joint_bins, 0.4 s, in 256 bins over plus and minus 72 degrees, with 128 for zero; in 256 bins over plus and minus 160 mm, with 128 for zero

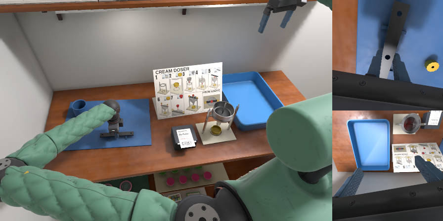R joints 128 66 -93 114 -62 112 -127, 583 -376 600, 0 0 -100, 0 100 0, 110. L joints 87 55 -108 107 82 -70 -56, 727 315 36, 0 0 -100, 95 -32 0, 23. Torso joints 720. Base. Camera 16 380 1004, 59 -30 -75, -41 -91 4

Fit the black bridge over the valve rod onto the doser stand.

128 128 128 128 128 128 128 255 134 127 131 137 131 121 138 1 126 128 128 128
